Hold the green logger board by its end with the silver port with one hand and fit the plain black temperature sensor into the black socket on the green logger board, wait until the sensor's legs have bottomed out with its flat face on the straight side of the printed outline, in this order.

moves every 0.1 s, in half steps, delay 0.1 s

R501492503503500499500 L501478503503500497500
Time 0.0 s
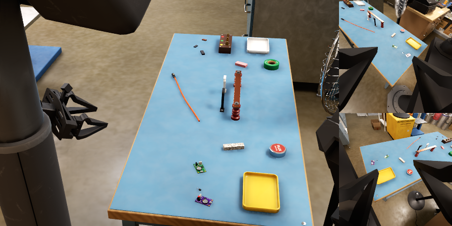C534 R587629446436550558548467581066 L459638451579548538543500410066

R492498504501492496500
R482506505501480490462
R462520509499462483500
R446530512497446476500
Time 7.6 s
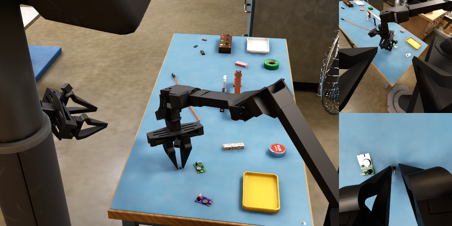C534 R500698478505598482405500469013 L459639451579549538543500410066

hold
R501490511504500501496
hold
R503490511504500501497
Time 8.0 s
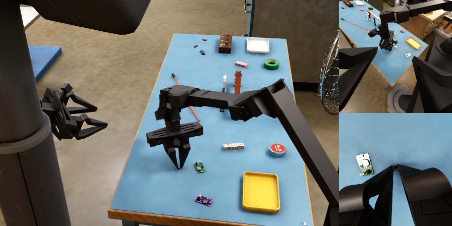C534 R500698478505598482405499469009 L459639451579549538543500410066

hold
R503490511504500501497
hold
hold
R503490511504500501505
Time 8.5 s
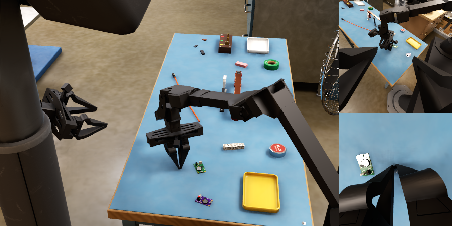C534 R500698478505598482405499469005 L459639451579549538543500410066

hold
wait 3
R500470508503508503500
R496452505505518506500
R489444501505538506500
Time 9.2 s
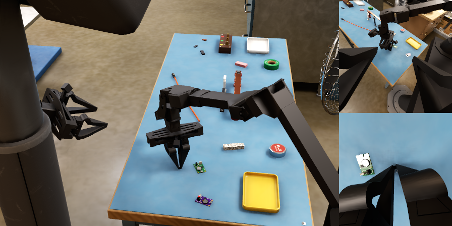C534 R500698478505598482405499469005 L459639451579549538543500410066

R480440496504556508500
R471442491505570510500
R466448483503578511500
R464454480503582511500
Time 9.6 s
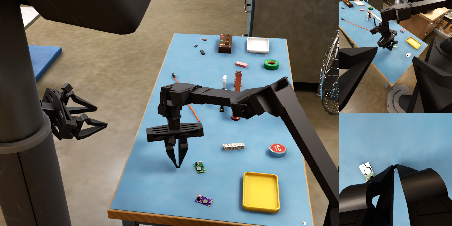C534 R498696477501598481400499495005 L459639451579549538543500410066

R462458480502582513500
R462460480502582513500
R460462479503582511500
R462464480503584511500
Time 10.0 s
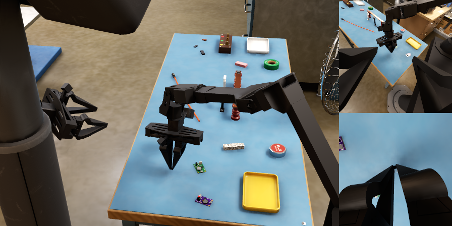C534 R494694473489598482409497541005 L459639451579549538543500410066

R462466480503584511500
R462468480502584513500
R465470478502582513500
R466472481503574511500
